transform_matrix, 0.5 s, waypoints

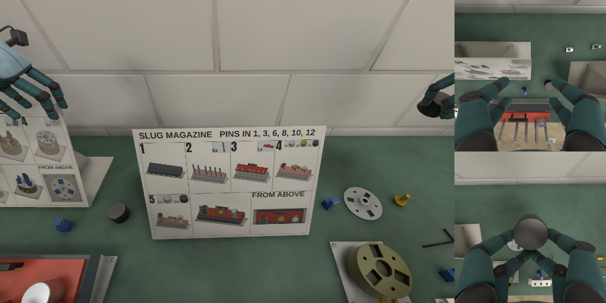R 479 -482 286, 21 0 -98, 0 -100 0, 42, tips 18 -28 130, 19 30 131, -19 5 130, -19 -4 130. L 473 411 290, 1 0 -100, 0 -100 0, 64, tips 18 40 131, 19 -40 131, -19 -40 131, -19 40 131. Base. Head 0 50. Camera 131 -1 551, 64 0 -77, 0 -100 0
right matrix: 0.978 -0.003 0.206 0.479 -0.002 -1.000 -0.003 -0.482 0.206 0.003 -0.978 0.286; gripper: 0.042; thumb: 0.018 -0.028 0.130; index: 0.019 0.030 0.131; middle: -0.019 0.005 0.130; ring: -0.019 -0.004 0.130
left matrix: 1.000 -0.004 0.005 0.473 -0.004 -1.000 0.002 0.411 0.005 -0.002 -1.000 0.290; gripper: 0.064; thumb: 0.018 0.040 0.131; index: 0.019 -0.040 0.131; middle: -0.019 -0.040 0.131; ring: -0.019 0.040 0.131
base: 0.000 0.000 0.000
head: 0.000 0.872

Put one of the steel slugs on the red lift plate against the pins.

right matrix: 0.961 0.002 0.278 0.468 0.003 -1.000 -0.001 -0.477 0.278 0.002 -0.961 0.352; gripper: 0.028; thumb: 0.019 0.006 0.115; index: 0.019 -0.021 0.101; middle: -0.019 -0.035 0.092; ring: -0.019 0.036 0.092
left matrix: 1.000 -0.004 0.006 0.472 -0.004 -1.000 0.001 0.411 0.006 -0.001 -1.000 0.290; ring: -0.019 0.041 0.131
base: 0.001 -0.001 0.000
